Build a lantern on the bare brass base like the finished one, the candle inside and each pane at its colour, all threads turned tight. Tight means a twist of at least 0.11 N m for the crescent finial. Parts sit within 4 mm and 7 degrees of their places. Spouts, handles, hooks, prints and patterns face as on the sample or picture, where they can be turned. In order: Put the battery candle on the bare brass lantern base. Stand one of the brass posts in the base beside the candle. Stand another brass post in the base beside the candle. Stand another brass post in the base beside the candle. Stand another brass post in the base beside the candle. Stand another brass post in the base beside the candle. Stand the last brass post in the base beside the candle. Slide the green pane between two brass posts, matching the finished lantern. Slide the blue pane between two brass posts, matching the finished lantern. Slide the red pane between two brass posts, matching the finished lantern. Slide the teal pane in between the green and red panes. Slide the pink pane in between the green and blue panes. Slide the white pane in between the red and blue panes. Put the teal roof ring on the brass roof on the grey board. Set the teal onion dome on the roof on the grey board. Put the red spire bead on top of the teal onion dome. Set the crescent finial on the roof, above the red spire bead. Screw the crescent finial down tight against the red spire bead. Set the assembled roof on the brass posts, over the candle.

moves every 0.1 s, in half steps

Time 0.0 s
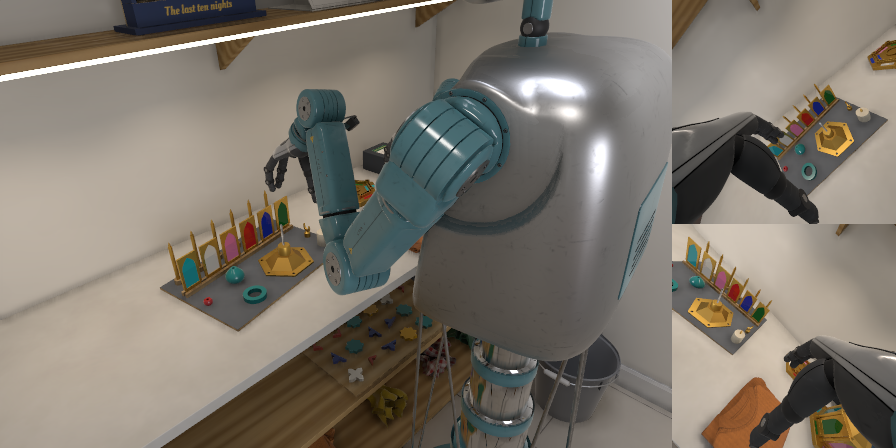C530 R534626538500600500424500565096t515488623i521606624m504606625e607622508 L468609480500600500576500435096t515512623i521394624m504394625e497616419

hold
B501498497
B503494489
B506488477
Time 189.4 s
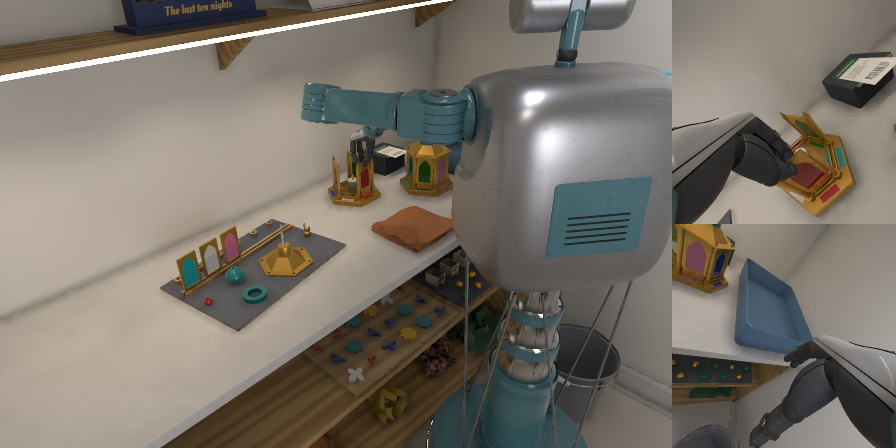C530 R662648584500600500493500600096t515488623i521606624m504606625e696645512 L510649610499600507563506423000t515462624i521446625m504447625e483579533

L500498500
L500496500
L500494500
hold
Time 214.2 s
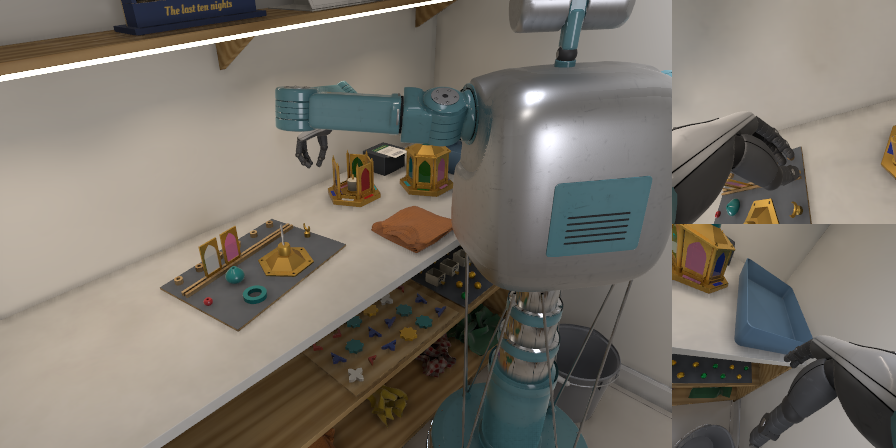C530 R662648584500600500493500600096t515488623i521606624m504606625e696644512 L471634576499600502597501475012t515467624i521440625m504440625e471573504

L422502419500514502500
L422504419498516502500
L422504419498516502500
L422506419500514502500
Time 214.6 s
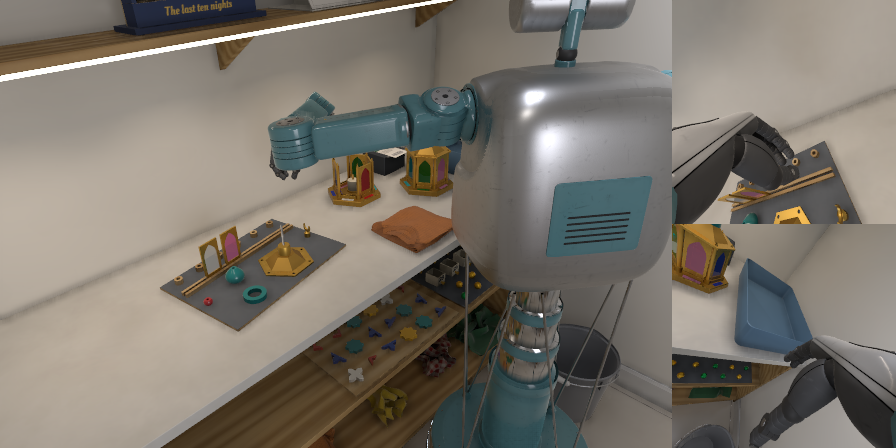C530 R662648584500600500493500600096t515488623i521606624m504606625e696644512 L454635559499600501593502464012t515467624i521440625m504440625e470582478

L422506419500514500500
L422508421500516500500e532536411
L422510421500516502500
L422512421500516502500
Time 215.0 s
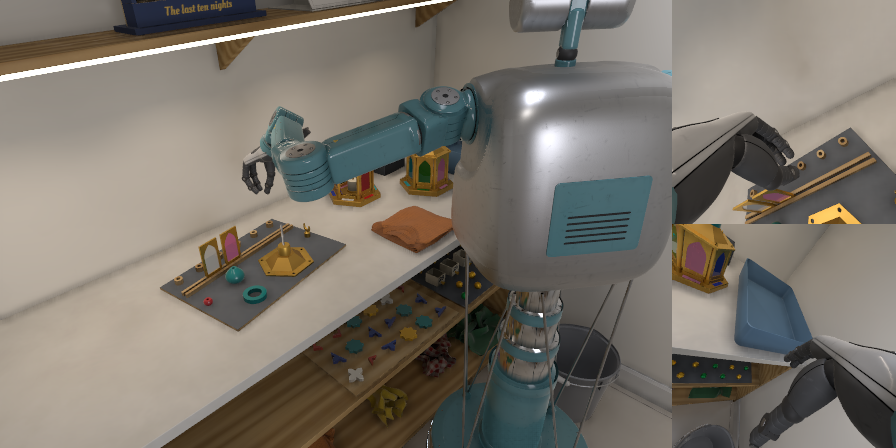C530 R662648584500600500493500600096t515488623i521606624m504606625e696644512 L437637541498600502589502454012t515467624i521440625m504440625e477590459

L422514419500516502500
L424518421500516502500e526512457
L427522426500514502500
L441530440500512502500
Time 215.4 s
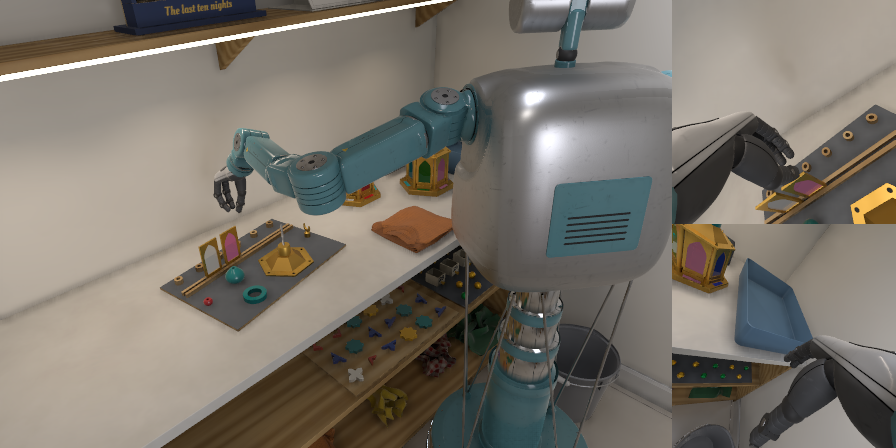C530 R662648584500600500493500600096t515488623i521606624m504606625e696644512 L422640526498600502583503445012t515467624i521440625m504440625e482592450

L457536456500510502500
L479534477500506502500
L493526493
L500516500
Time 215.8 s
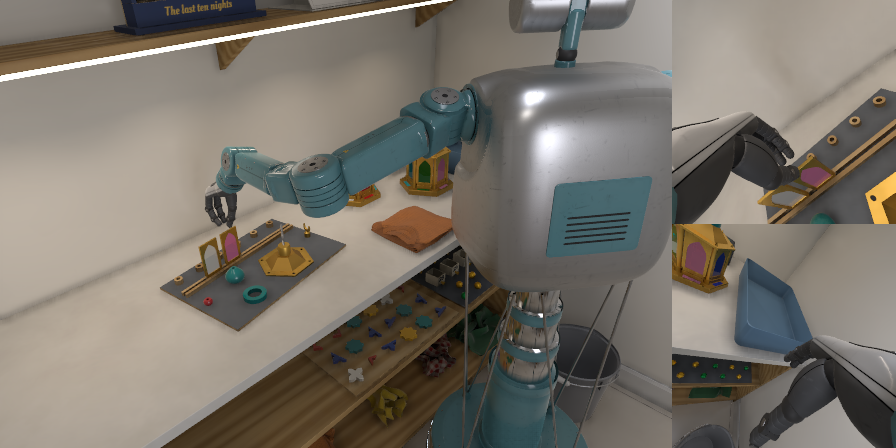C530 R662648584500600500493500600096t515488623i521606624m504606625e696644512 L416648520497600502581504441012t515467624i521440625m504440625e483592449

hold
hold
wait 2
L502508502500502498500t500503500i500496500m500497500
L502518502
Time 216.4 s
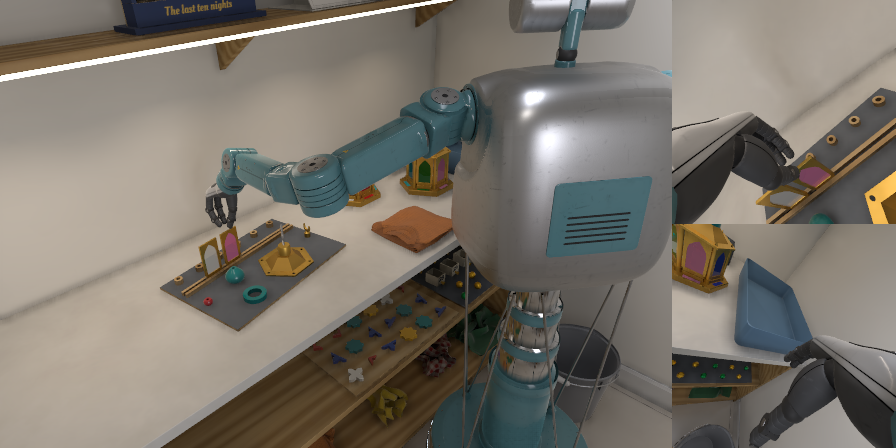C530 R662648584500600500493500600096t515488623i521606624m504606625e696644512 L417648521497600502580503441012t515467624i521440625m504440625e483593449

L500530500m500497500e499512506
L500536500e501514504
L500530500e499512506
L500520500
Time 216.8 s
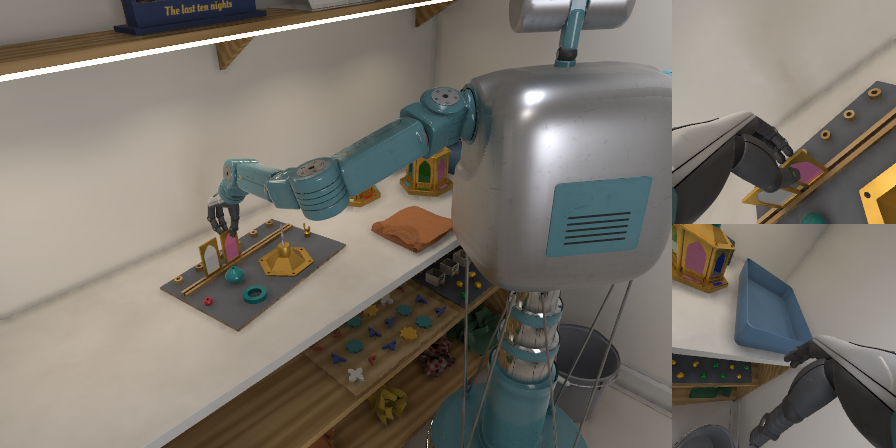C530 R662648584500600500493500600096t515488623i521606624m504606625e696644512 L417654521498600502580503440018t515470624i521436625m504437625e483595450

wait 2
L500500500
hold
Lt500497500i500502500m500503500
Lt500494500i500504500m500505500
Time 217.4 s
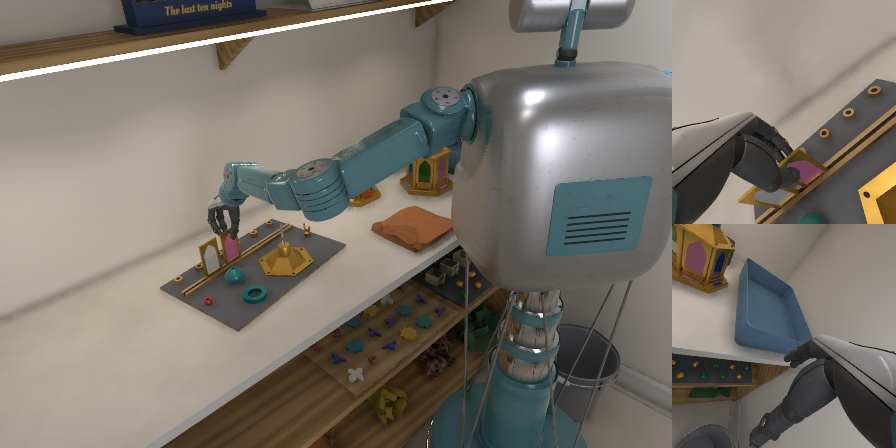C530 R662648584500600500493500600096t515488623i521606624m504606625e696644512 L417656521498600502580503440016t515469624i521437625m504438625e483595450

Li500504500m500505500
Lt500495500i500504500m500505500
Lt500495500i500505500m500505500
Lt500496500m500505500
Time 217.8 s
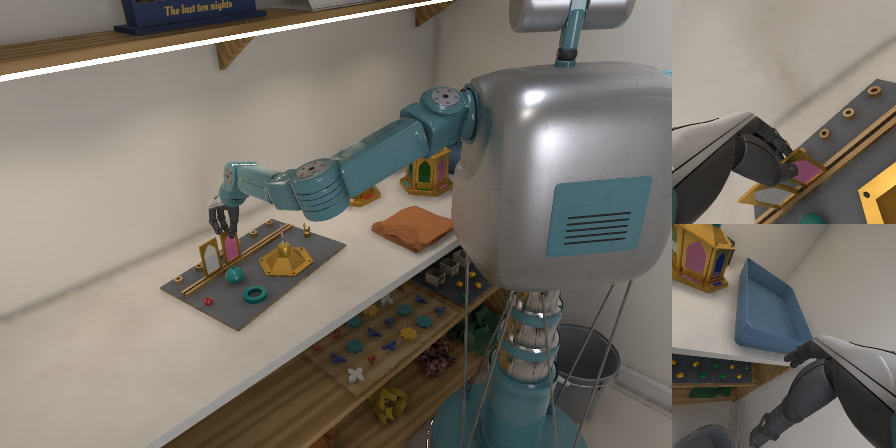C530 R662648584500600500493500600096t515488623i521606624m504606625e696644512 L417656521498600502580503440004t515463625i521443625m504444626e483595450

Lt500496500i500505500m500505500
Lt500501500i500505500m500500499
Li500505500m500500499
Lt501494498i500501499m500503499
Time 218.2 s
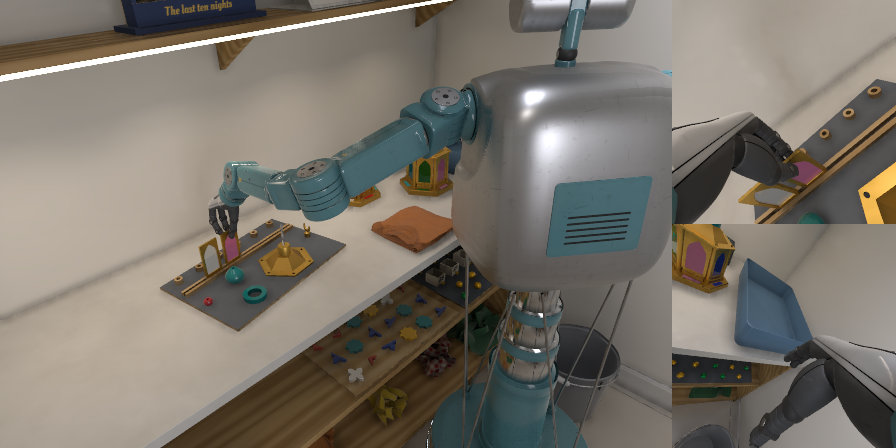C530 R662648584500600500493500600096t515488623i521606624m504606625e696644512 L417656521498600502580503440003t515464625i522446626m504445625e483595450

Lt501488497i499502498m500504499
Lt501485495i499504497m501505498
Lt501487496i499506498
hold
Li500507498m500506498
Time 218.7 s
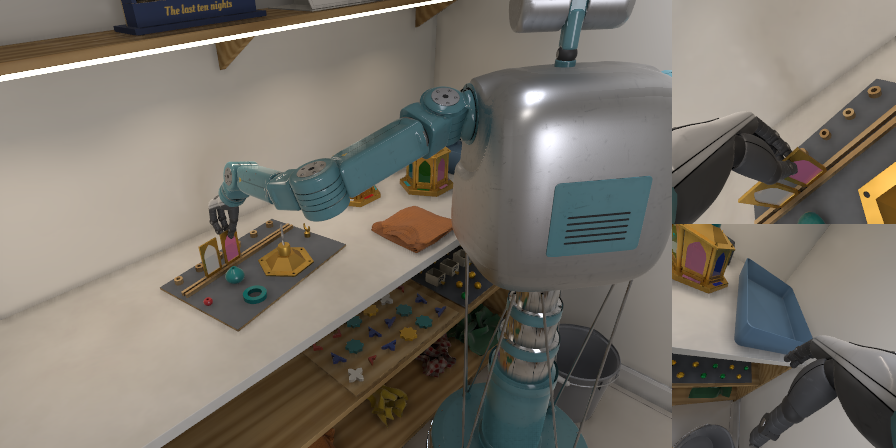C530 R662648584500600500493500600096t515488623i521606624m504606625e696644512 L417656521498600502580503440000t515461624i521445626m505445625e483595450

hold
hold
L500494500
L500486500
L500482500
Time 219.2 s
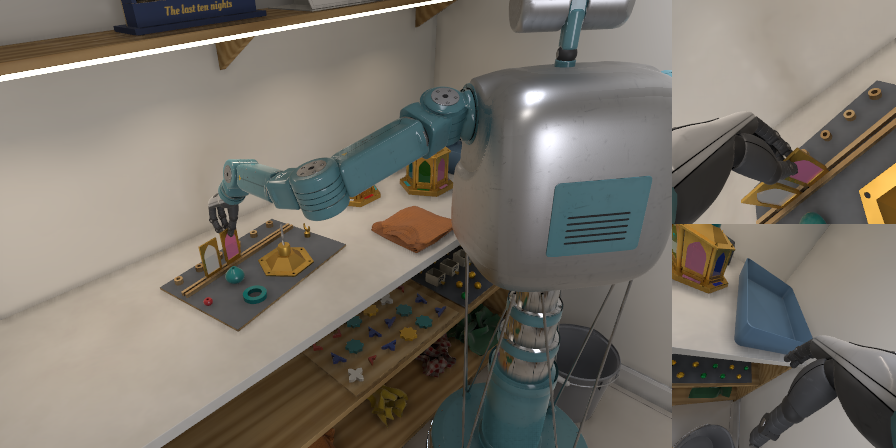C530 R662648584500600500493500600096t515488623i521606624m504606625e696644512 L417655521498600502580503440000t515461625i522446626m504446626e483595450

L500480500
L500478500
L500474500498502500500
L505460507
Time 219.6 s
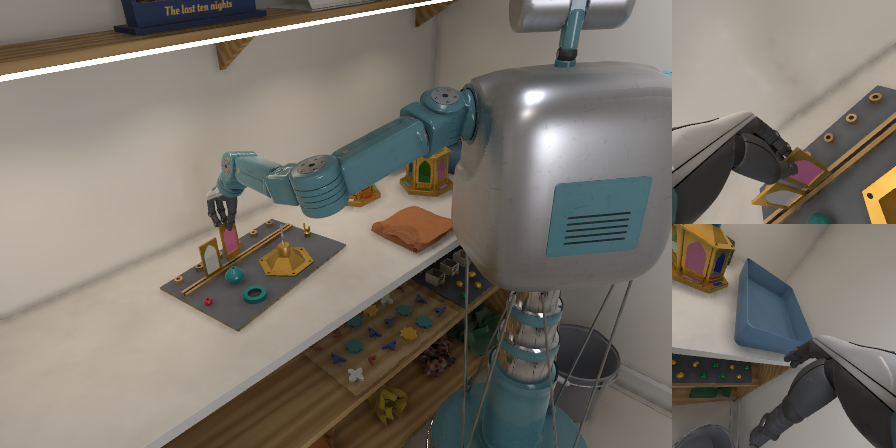C530 R662648584500600500493500600096t515488623i521606624m504606625e696644512 L417650521498600502580503440000t515461625i522446626m504446626e483593449

L512444518500502500500
L527436540500502500500e493490507
L542436562500504500500
L552444577500506500500
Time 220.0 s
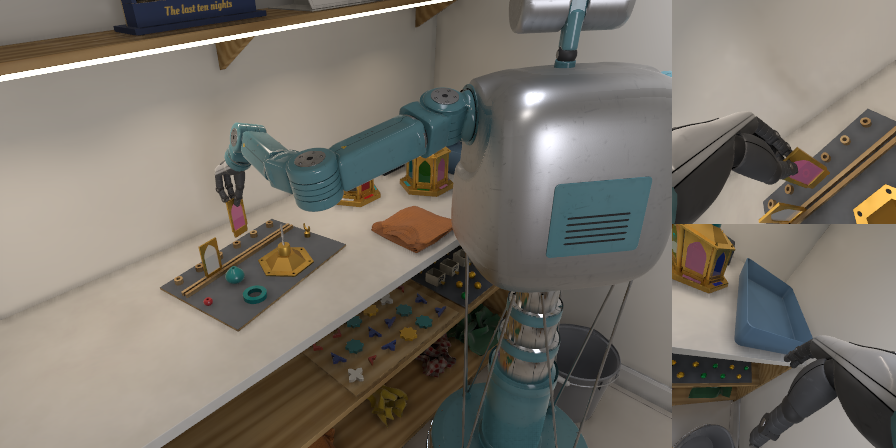C530 R662648584500600500493500600096t515488623i521606624m504606625e696644512 L422637529498600502579503438000t515461625i522446626m504446626e481590451

L558454582
L559460584500504500500
L559464586500506500500e475488551
L559470586500506498500e474486561
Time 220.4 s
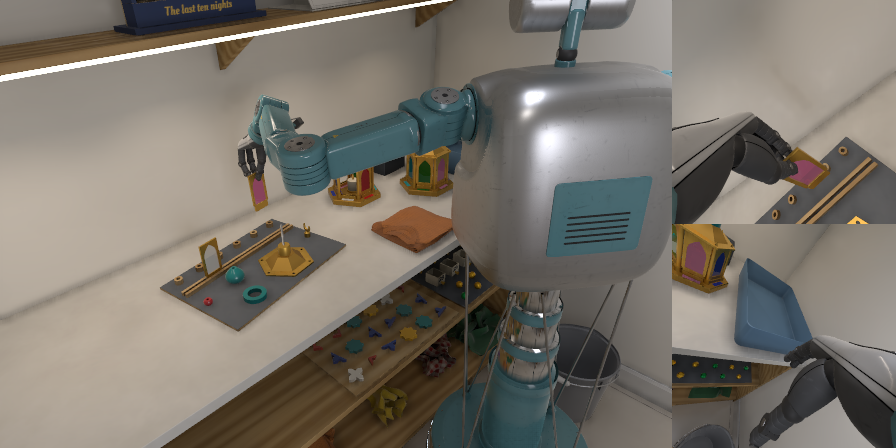C530 R662648584500600500493500600096t515488623i521606624m504606625e696644512 L437627549498600502576503435000t515461625i522446626m504446626e476587460

L559472586500504498500e475482567
L561474589500506500500
L561474589
L563478589500506500500
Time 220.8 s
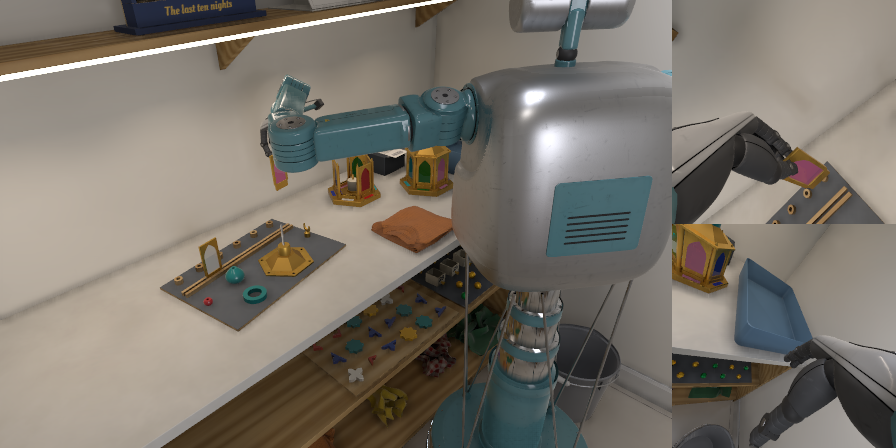C530 R662648584500600500493500600096t515488623i521606624m504606625e696644512 L450621569498600502574503432000t515461625i522446626m504446626e471582475

L563478589
L561480589500504500500
L561482589502506500500
L563484589502506498500t500489497m500506497
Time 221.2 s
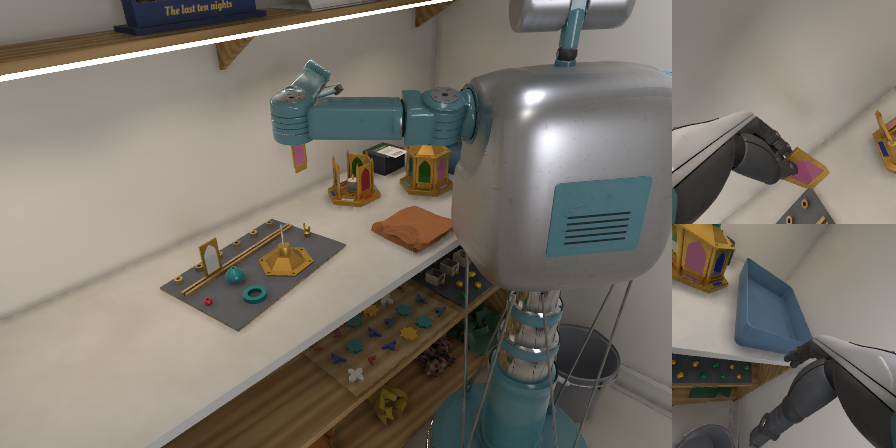C530 R662648584500600500493500600096t515488623i521606624m504606625e696644512 L463617588498600502571503429000t515461625i522446626m504446626e469575494

L563486589500506498500
L563488591500504500500
L563490591500504500500e530470595
Re500500500 L563492591502506500500e538472592
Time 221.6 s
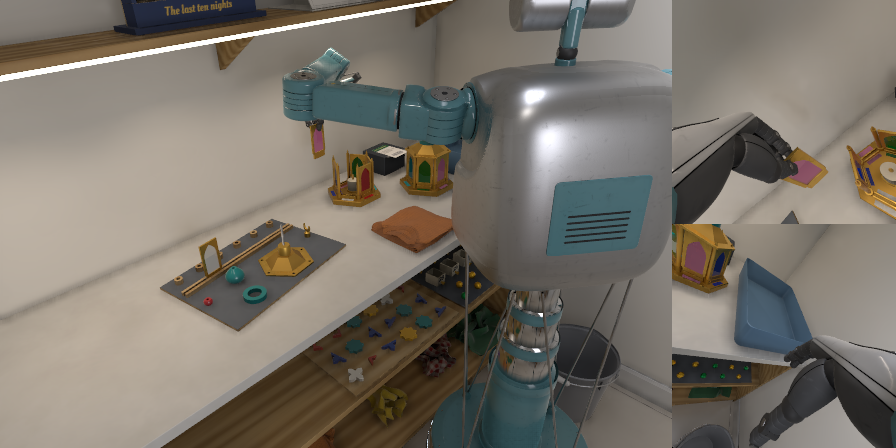C530 R662648584500600500493500600096t515488623i521606624m504606625e696644512 L477615608499600502568502427000t515461625i522446626m503447626e474569515

L563494589502506500500
L561500587
L558504582502504500500
L544516564502504500500
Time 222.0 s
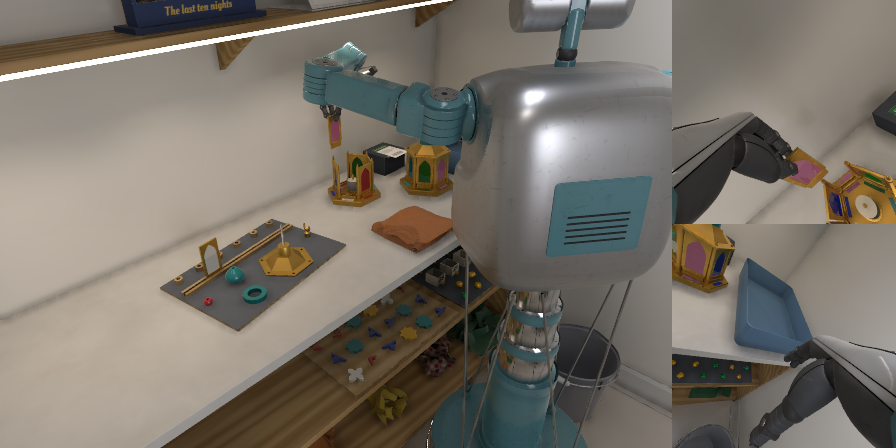C530 R662648584500600500493500600096t515488623i521606624m504606625e696644512 L489615624499600502566502425000t515461625i522446626m503447626e485566534

L529526542500504500500
L514528520
L505524507
L500516500
